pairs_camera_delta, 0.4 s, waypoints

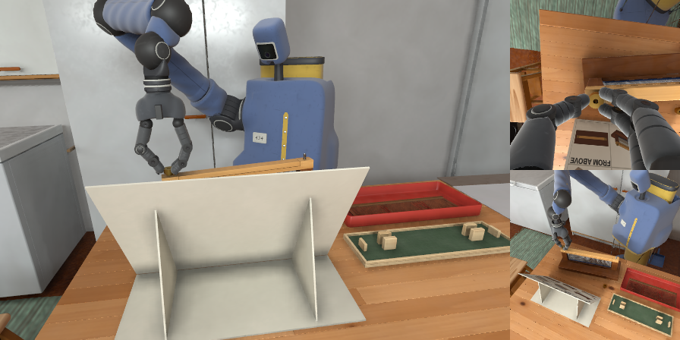R -216 -12 775, 3 94 34, 98 -9 16, 15, tips 0 -21 176, 15 16 178, -15 17 177. Base. Camera 1283, -2 -94 -33

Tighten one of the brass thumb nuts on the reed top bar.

position x=+1 y=+0 z=+1 rotation rx=+1.3 ry=+41.2 rz=+14.7 grip=-14 thumb thumb_x=+0 thumb_y=+11 thumb_z=-4 index index_x=+0 index_y=-7 index_z=-3 middle middle_x=+0 middle_y=-7 middle_z=-3 | base forward=+0 left=+0 turn_left=+0.0
